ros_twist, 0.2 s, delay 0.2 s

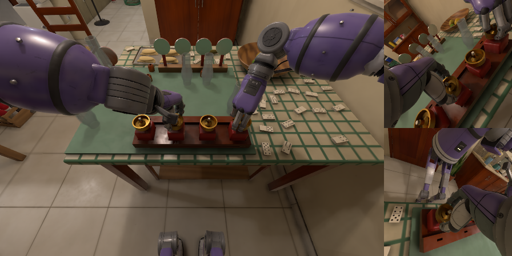R 450 -162 121, 0 0 -100, -83 55 0, 46, tips 15 16 124, 24 77 125, 6 76 125, -10 40 61. L 454 58 121, 0 1 -100, -92 39 1, 45, tips 15 -15 125, 24 -76 125, 7 -74 125, -10 -40 61. Base. Head 0 56. Camera 174 0 483, 57 0 -83, 0 -100 0

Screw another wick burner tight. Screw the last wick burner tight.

right_twist: {linear: {x: 0.003, y: -0.001, z: 0.000}, angular: {x: 0.02, y: 0.04, z: -1.22}}
right_gripper: {position: 0.031}
right_thumb: {thumb_x: 0.000, thumb_y: 0.000, thumb_z: 0.000}
right_index: {index_x: 0.000, index_y: 0.000, index_z: 0.000}
right_middle: {middle_x: 0.000, middle_y: 0.000, middle_z: 0.000}
right_ring: {ring_x: 0.000, ring_y: 0.005, ring_z: -0.007}
left_twist: {linear: {x: -0.004, y: -0.002, z: 0.001}, angular: {x: 0.02, y: 0.02, z: -1.21}}
left_gripper: {position: 0.030}
left_thumb: {thumb_x: 0.000, thumb_y: 0.000, thumb_z: 0.000}
left_index: {index_x: 0.000, index_y: 0.000, index_z: 0.000}
left_middle: {middle_x: 0.000, middle_y: 0.000, middle_z: 0.000}
left_ring: {ring_x: 0.000, ring_y: -0.003, ring_z: -0.007}
cmd_vel: {linear: {x: 0.000, y: 0.000}, angular: {z: 0.00}}
head: {pan: 0.00, tilt: 0.00}
